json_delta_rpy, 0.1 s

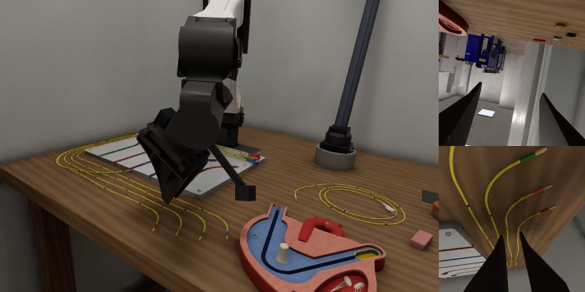R 454 -154 856, 9 -55 -83, 99 15 1, 21. L 355 299 945, 90 -12 -41, 14 99 1, 75. Camera 782 154 1089, -79 -53 -31, -57 82 5

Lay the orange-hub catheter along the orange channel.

{"right": {"position": {"x": -1.2, "y": -0.3, "z": -7.6}, "rotation": {"roll": -0.3, "pitch": 0.4, "yaw": -0.1}}}
